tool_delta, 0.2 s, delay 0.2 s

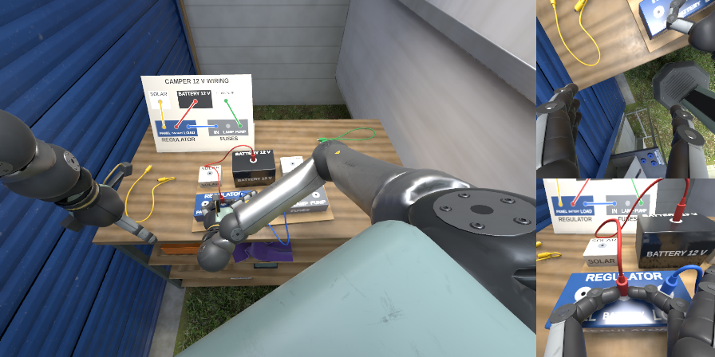R -146 613 379, -9 42 90, 99 -5 12, 8, tips 0 -16 129, 23 104 127, 0 10 130, -23 106 126. L -331 461 225, -9 99 14, 89 15 -44, 126, tips 0 76 145, 23 -74 147, 0 -74 147, -23 -74 147. Base. Head -31 52. Camera 682, 0 79 61, 100 0 0

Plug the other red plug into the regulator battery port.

R490500504500500502492t500515491i500501499m500479485r500502498 L501499501500500500500i500499499r500499499 B500500500 E499500
